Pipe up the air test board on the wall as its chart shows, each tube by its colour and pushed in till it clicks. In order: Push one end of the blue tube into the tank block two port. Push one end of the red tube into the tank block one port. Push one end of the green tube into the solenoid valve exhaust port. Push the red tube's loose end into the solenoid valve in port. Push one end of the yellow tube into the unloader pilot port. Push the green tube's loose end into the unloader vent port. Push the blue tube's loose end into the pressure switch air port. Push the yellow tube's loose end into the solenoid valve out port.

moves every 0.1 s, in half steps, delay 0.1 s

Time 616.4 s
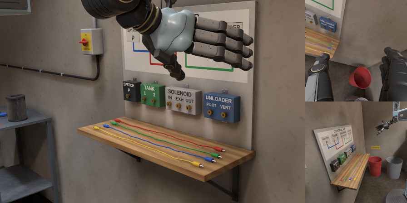C513 R531523442569552550570468436152t500408676i530590678m500590678r470590678e465374428

hold
Ri500503499r500503499
Ri500513494r500513494
Ri500520490r500520490
Ri500528482r500528482
Ri500522485r500522485
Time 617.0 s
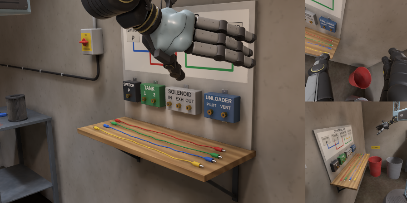C513 R531523442569552550570468436152t500408676i530601674m500590678r470601674e465374428

Ri500515489r500515489
Ri500508494r500508494
hold
hold
R498504506494500500500t500504500m500497500
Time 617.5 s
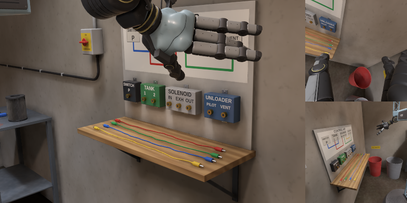C513 R531523442569552550570468436152t500407676i530624657m500590678r470624657e465374428

R497510514487498499500t500507500m500493500
R496516526477498499500t500510500m500490500
R498522533468498498500t500511500m500489500
R495524541464496499500t500510499m500489499
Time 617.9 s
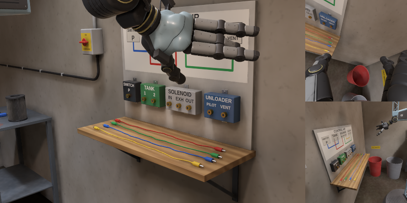C513 R530525444569556545570462440146t500414676i530624658m500583679r470624658e466373432

R495526541461494500500t500508499m500489499
R495528541461494502500t500507499m500490499
R494530543461494502500t500506500m500490500
R493532545463492502500t500507500m500489500
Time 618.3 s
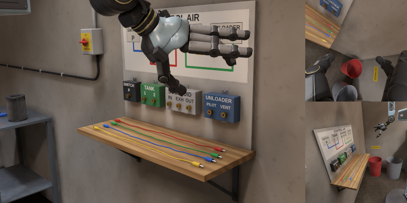C513 R529530451568565533572449453124t500424676i530624658m500571678r470624658e472371446

R493532545463492502500t500507500m500488500
R493534545463490502500t500508500m500488500
R493534545464488505500t500509500m500488500
R494536547464488505500t500509500m500488498
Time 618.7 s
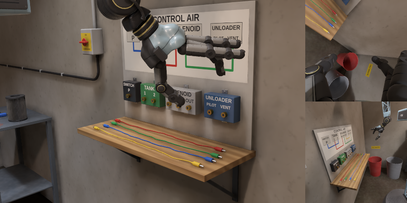C513 R527538461565574517575439476101t500432676i530624658m500556678r470624658e479372467

R492536546465488506500t500509500m500488492
R492538548465486508500t500509500m500488488
R492538548467484508500t500509500m500489485
R492540548468482509500t500510500m500490489
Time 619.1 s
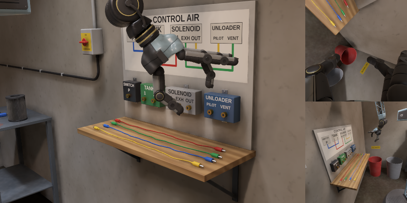C513 R526546470561579505579439500076t500441676i530624658m500541671r470624658e484378492

R492540548468482511500t500509497m500490494
R492540548469480514500t500510492m500490498
R493540551473480515500t500511487m500490499
R492540548474480516500t500511484m500495500
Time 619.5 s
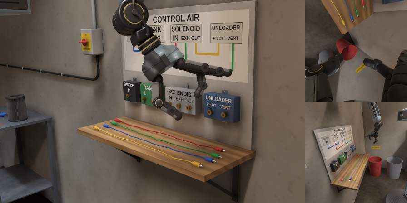C513 R524555479554584495582449524053t500452674i530624658m500528660r470624658e483386517

R491540546476480518500t500511488m500495500
R492538546475478520500t500509493m500495500
R493538546478478524500t500508498
R493536545480478524500t500506500
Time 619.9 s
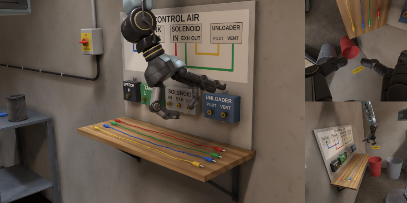C513 R522563489544589487582466545032t500466658i530624658m500521660r470624658e479393537

R494536543482480525500t500506501m500499500
R495534539484482524500t500506500
R496528533488484521500t500505500
R496518522492488514500t500505500
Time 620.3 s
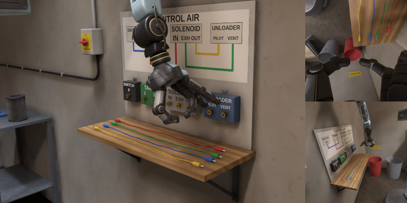C513 R520571498530593480579487561022t500473658i530624658m500518660r470624658e476398546

Rt500505500
R499500502t500501499m500496499
Rt500505497i500497502m500490495r500497502
Rt500499500i500501499m500500501r500501499
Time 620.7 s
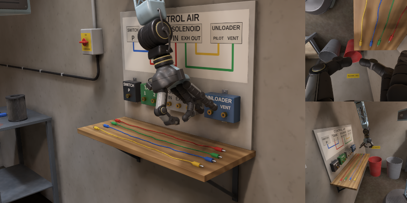C513 R519574501525594478576495565018t500477658i530624658m500518660r470624658e476399547

R507510503504500495500t500501501i500502498r500502498
R519528507510498487500m500506503
R535554514514498482500i500505496r500505496
R553578525515500482500
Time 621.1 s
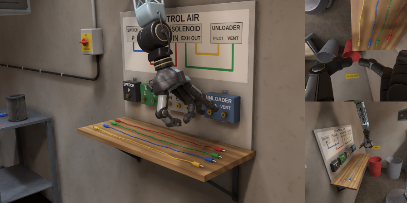C513 R521576501529594481575489565015t500478658i530622660m500517660r470622660e478402547

R562582535508504490500i500503497r500503497
R561574541496506500500i500501499r500501499
R550554543486508508500
R538534541483508511500
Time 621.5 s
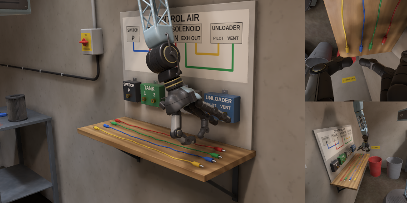C513 R533592508535592485576482563016t500479658i530625657m500518660r470625657e482419549

R524516527488506508500
R511506511
hold
hold
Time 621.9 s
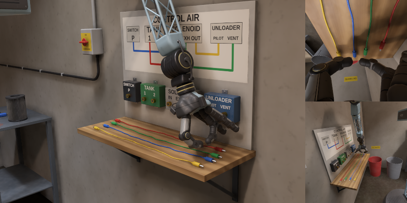C513 R539597513528593475579492560016t500479658i530625657m500518660r470625657e480426555

R499502502
R497514501
R495528502
R495538502498500499500
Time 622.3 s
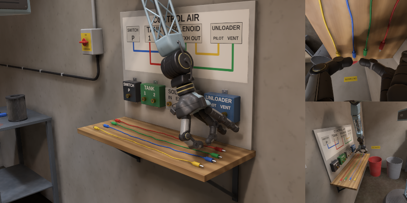C513 R539598514529593476579491560016t500479658i530625657m500518660r470625657e480427555

R495540502
R497534503
R497528501t500502500m500498500
R500520500t500502499i500499501m500497498r500499501
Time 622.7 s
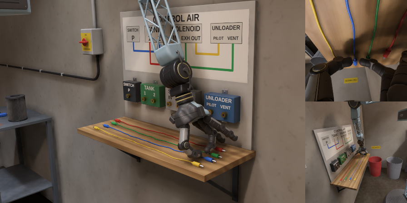C513 R538606514529592475579492560016t500479658i530625657m500518660r470625657e479436557

R499512502t500506497i500495504m500490495r500495504
R501506503t500499501i500499500m500499500r500499500
Rt500503499i500497502m500494498r500497502
Rt500506498i500493505m500490496r500493505
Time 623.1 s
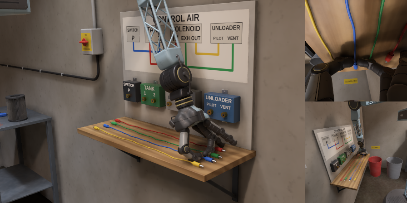C513 R538609514529592475579492561006t500482656i530622659m500512657r470622659e479438557

Rt500499502i500503498m500504502r500503498
Rt500498503i500504497m500508504r500504497
Rt500498503m500504504
Rt500500501i500498502m500495499r500498501
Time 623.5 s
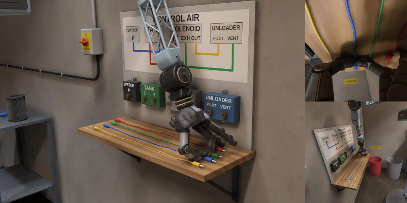C513 R538609514529592475579491561005t500484656i530623658m500513659r470623658e479438557

Rt500503500i500493506m500489496r500493506
Rt500504499m500490495r500493506
Rt500504499i500492506m500493497r500492506
Rt500504499i500492506m500493497r500492506
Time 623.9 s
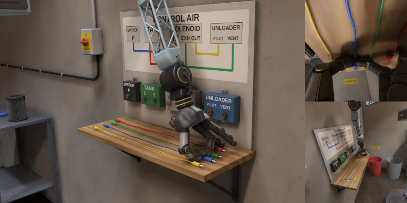C513 R538609514529592475579492561000t500485656i530620661m500508658r470619662e479438557

Rr500492506
Rt500504499i500492506r500492505
Rt500505499m500493497r500492505
Ri500492506r500492505
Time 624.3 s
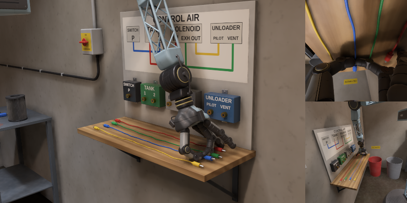C513 R538609514529592476579491561000t500486656i530617663m500508658r470610668e479438557

R501502498r500492505
R501496498t500505498i500492506m500492496r500492504
R501488498
R498476499t500505498i500492505
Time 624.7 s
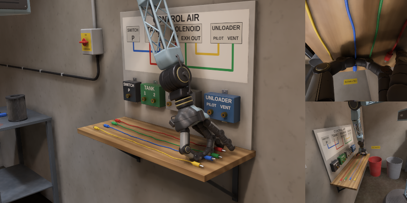C513 R538608514530592476579490561000t500486657i530615665m500508659r470601674e480438557

R500468500i500492505m500491495r500496501
R500476500t500504499i500494504m500494497
Rt500502499i500494503m500496498r500499500
R500500500500500500500i500497501r500504499
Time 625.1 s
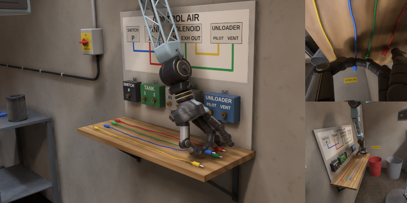C513 R538603514529592475579491561000t500487657i530606671m500508660r470595676e479433557

Ri500501499r500506498
Ri500499500r500505498
R496494499i500499500r500503498
R489474496501498498500
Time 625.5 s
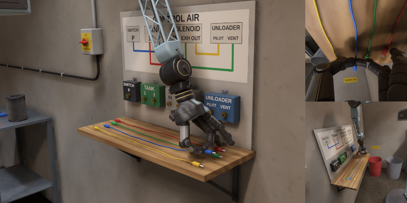C513 R538603514529592475579491561000t500487657i530603672m500508660r470600674e479433557

R478448491503494499500r500502499
R466418489504490500500i500501500
R461400489507486498500t500503499m500495498
R460392499507484498500i500498501m500494497r500497501
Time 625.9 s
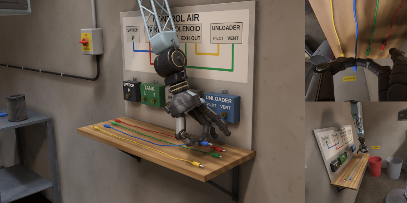C513 R534593513531592478576489564000t500486657i530602673m500508660r470602673e478422556

R460392510505484498500t500504498i500495502r500495502
R463394524505480498500t500505498i500495502m500492496r500495503
R463398533505478498500t500506497i500496502m500491495r500496502
R464402544506476500500i500497502m500490494
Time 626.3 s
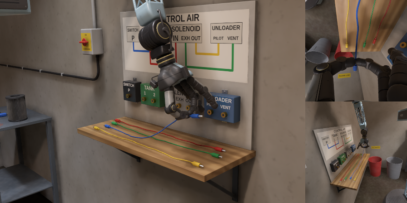C513 R525570515536592487567484573000t500487658i530598674m500508660r470598674e471398553

R461410556506474500500
R455420566504472500500i500498501r500499501
R448432572504472500500
R441446578504470500500
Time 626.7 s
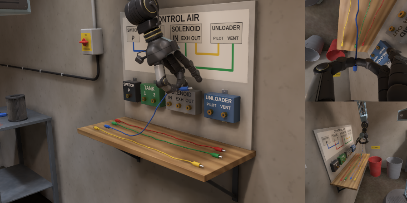C513 R518553524538593497554481582000t500487658i530596676m500508660r470595676e460377551

R437458578503468499500r500499500
R432472581503468499500
R427482583502468501500
R425490582502470501500e442486538
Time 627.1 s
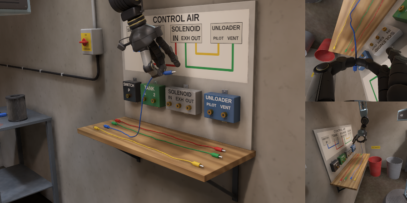C513 R504541543538592509532478592000t500487658i530594676m500508660r470594676e447367555

R425496580502468501500e443494542
R424502580502466501500m500491495e447500542
R426510580500466500500t500505498m500492496e452506539
R431522576500464500500t500505497m500491495e460518542
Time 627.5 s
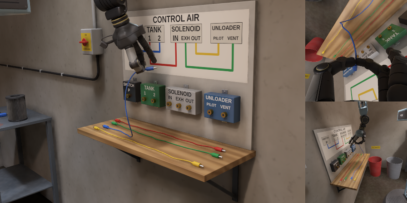C513 R488540560535592518509477597000t500487658i530594676m500508660r470594676e434365564

R436534569500460500500m500492496e472532545
R446552561500458500500t500504498m500493496
R461570549499456502500t500505497m500492495
R483584538497456503500m500491495
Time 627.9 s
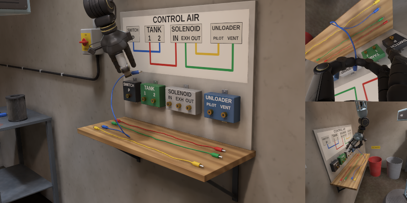C513 R474547575529592527481478596000t500487658i530595676m500508660r470595676e428372574

R504592529496458505500t500506497m500490494
R520594525495458507500
R534588524494460509500
R540572524494464510500
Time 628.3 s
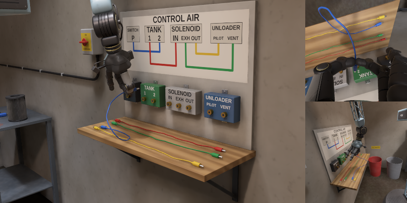C513 R473566583516594531453480586000t500487658i530595676m500508660r470595676e437389580

R538554524494472510500
R531534521496480509500
R524518516498486506500
R512506507
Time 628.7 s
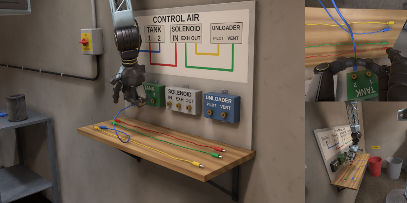C513 R480579588503596529436480574000t500487658i530595676m500508660r470595676e454399573

Rm500491495
R500498500500500500500t500504498m500494497
Rt500503498i500503498m500495497r500503499
Ri500505498r500505498
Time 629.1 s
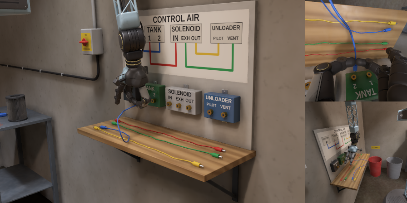C513 R481580589501596528434479572000t500487658i530595676m500508661r470595676e457399570

R500500500i500506497r500506497
Ri500505498
Rr500503498
Ri500502499r500502499
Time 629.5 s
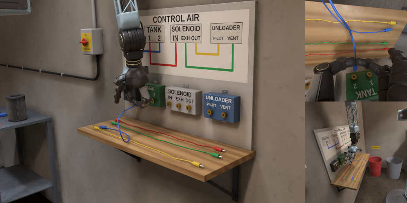C513 R481580589501596528434479572000t500487658i530600674m500508661r470600674e457399570

R502500501
R507496505499502502500
R512494507r500501500
R516494508499502502500
R513496510499502502500
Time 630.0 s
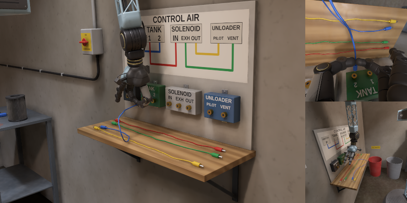C513 R483579590501596528435479573000t500487658i530602673m500508661r470602673e459399568

R513498510
R513498510
R512500509
R511500511
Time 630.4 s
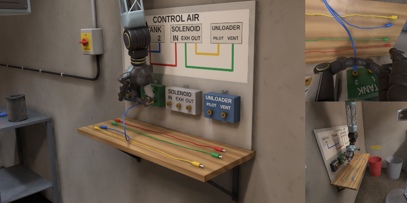C513 R486579592500596528436479574000t500487658i530602673m500508661r470603673e462399565

R511500511
R515498512
R518498515t500504498m500494497r500499500
R521498519i500497501m500493496r500498501
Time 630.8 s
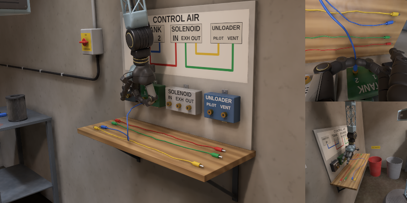C513 R488579594500596528436479574000t500487658i530602673m500508660r470603673e464399563

R522498521t500505497i500495502m500492495r500496502
R522496521t500506497i500495502m500491495r500495502
R518498515i500496502m500489494r500495502
R518494515t500507496r500496502
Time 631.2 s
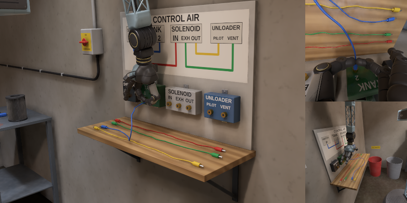C513 R490579596500596527436479574000t500487658i530598674m500509661r470599674e466400562

hold
Ri500499501r500498501
hold
hold
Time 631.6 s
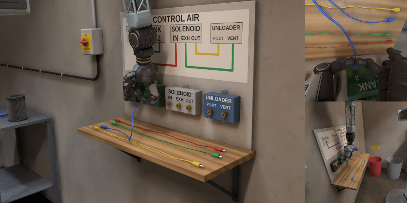C513 R490579596499596527436479574000t500487658i530595676m500509661r470596676e466400562

R506498507
R498500499500500500500
R496500499t500501498i500507496m500496496r500508496
R496496499t500492500i500517491m500508498r500517491
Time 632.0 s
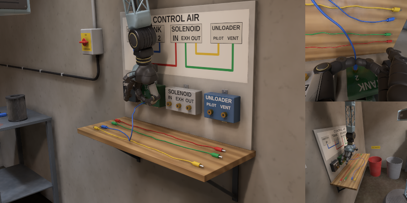C513 R490579596500596527436479574000t500487658i530595676m500509661r470594676e466400562

R493488495t500485500i500528482m500517499r500527483
R489480496503498499500t500484501m500519500r500522485
R478474500504494495500t500489500i500514489m500513501r500515489e465476525
R470472505506490491500t500495500r500507494e441476546
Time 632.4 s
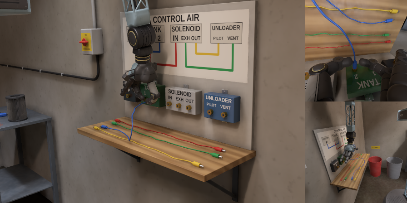C513 R489577595500596527436479574016t500478658i530616665m500518659r470614665e465397561

R459476516509486488500e431482557
R449492527511478483500e428498564
R445504536511472478500r500503498e422512573
R439520547506468479500e415530578
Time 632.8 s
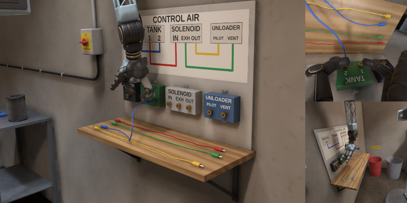C513 R481572599504594534426480565032t500471658i530624657m500527660r470622659e452394572

R435534556504464480500r500502498
R436546559501460486500
R442550559500458489500
R449554558502458494500
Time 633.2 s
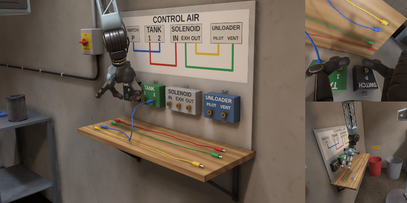C513 R468579610507592539410489542033t500471658i530624657m500527660r470625657e435402588

R449556558503458499500
R454554553504460501500
R460548547503464503500
R469538535505472504500
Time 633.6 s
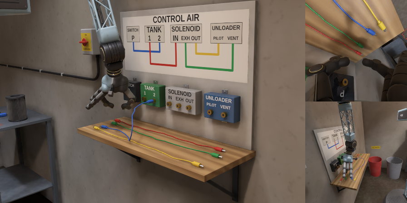C513 R457590622497591541401491513033t500471658i530624657m500527660r470625657e430414594

R479528526505480504500
R488516515503488503500
hold
hold
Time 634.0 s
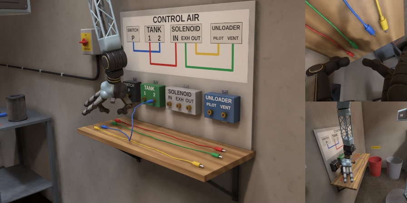C513 R452597628488590542401488497033t500471658i530624657m500527660r470625657e432422595

R500498500
hold
hold
R510508506
R519516512
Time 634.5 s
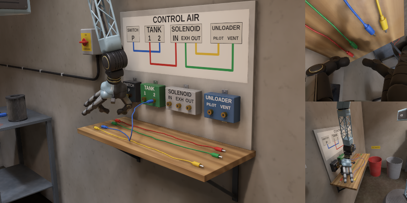C513 R452597628487590542401488496033t500471658i530624657m500527660r470625657e433422595

R524522516500498500500
R526526517
R522532511
R517534507500498500500
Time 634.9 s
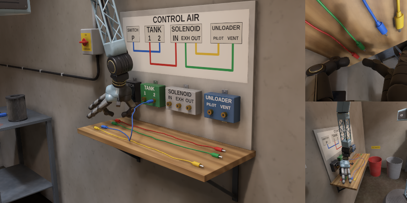C513 R456601631487590542401488495033t500471658i530624657m500527660r470625657e436427594

R509530504
R504524501t500502500m500498500
R502518501t500505500m500495500
R500512500
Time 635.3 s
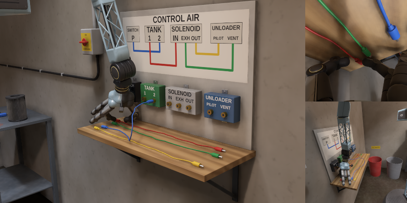C513 R458608632486590542401487494031t500472658i530624657m500526660r470625657e438433594

R498510499m500495500
Rt500502501m500496500
Rt500502501
Rt500502501
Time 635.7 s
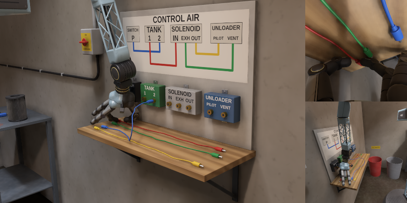C513 R459608632487590542401488494022t500475657i530624657m500520660r470625657e438434594

Rt500498501
Rt500500501i500499501m500496499r500498502
R495504496t500502500i500496504m500493497r500493506
R497500492t500505499i500492507m500490496
Rt500505499i500491507r500493506
